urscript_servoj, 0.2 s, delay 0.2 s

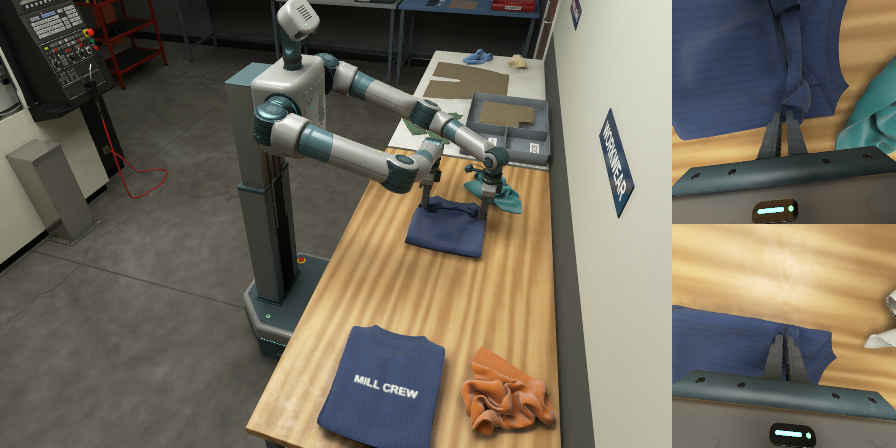R joints 77 4 -101 87 -102 76 -94, 546 100 864, 0 4 -100, -1 100 4, 7. L joints 71 6 -76 45 66 -86 38, 768 91 865, 0 4 -100, -1 100 4, 10. Torso joints 788. Base. Camera 710 -1369 1941, -27 72 -63, 94 34 -2
servoj([1.3507, 0.0635, -1.7650, 1.5265, -1.7869, 1.3185, -1.6477]) # right
rq_move(242) # right
servoj([1.2377, 0.1127, -1.3201, 0.7814, 1.1559, -1.5048, 0.6614]) # left
rq_move(235) # left
set_torso([0.788])
set_base([0.000, 0.000, 0.0000])

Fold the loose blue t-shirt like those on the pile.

servoj([1.3130, 0.0915, -1.7597, 1.5302, -1.8152, 1.2507, -1.6669]) # right
rq_move(236) # right
servoj([1.2315, 0.0675, -1.3516, 0.7063, 1.1194, -1.5009, 0.6489]) # left
rq_move(241) # left
set_base([0.000, 0.000, -0.0001])
